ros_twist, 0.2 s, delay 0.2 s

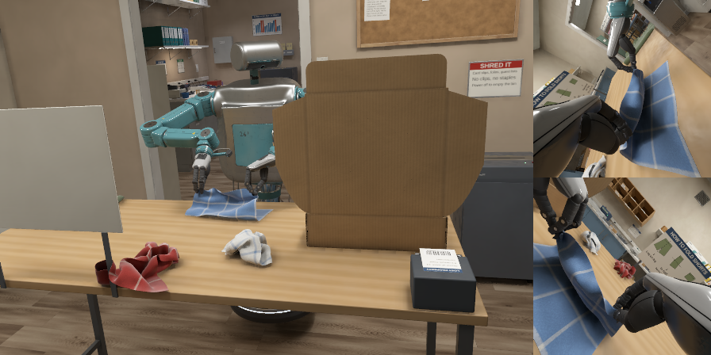R 565 -86 80, 31 -5 -95, 95 11 31, 0, tips 16 47 121, 23 55 125, 5 54 124. L 588 126 81, 35 -5 -94, -44 87 -21, 0, tips 14 -51 120, 22 -53 125, 5 -49 122. Base. Camera 1977 568 536, -93 -27 -27, -26 96 -7

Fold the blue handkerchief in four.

right_twist: {linear: {x: -0.042, y: 0.007, z: -0.040}, angular: {x: 0.03, y: -0.13, z: -0.04}}
right_gripper: {position: 0.000}
right_thumb: {thumb_x: 0.000, thumb_y: 0.000, thumb_z: 0.000}
right_index: {index_x: 0.000, index_y: 0.000, index_z: 0.000}
right_middle: {middle_x: 0.000, middle_y: 0.000, middle_z: 0.000}
left_twist: {linear: {x: -0.038, y: 0.010, z: -0.041}, angular: {x: -0.07, y: -0.17, z: 0.07}}
left_gripper: {position: 0.000}
left_thumb: {thumb_x: 0.000, thumb_y: 0.000, thumb_z: 0.000}
left_index: {index_x: 0.000, index_y: 0.000, index_z: 0.000}
left_middle: {middle_x: 0.000, middle_y: 0.000, middle_z: 0.000}
cmd_vel: {linear: {x: 0.000, y: 0.000}, angular: {z: 0.00}}
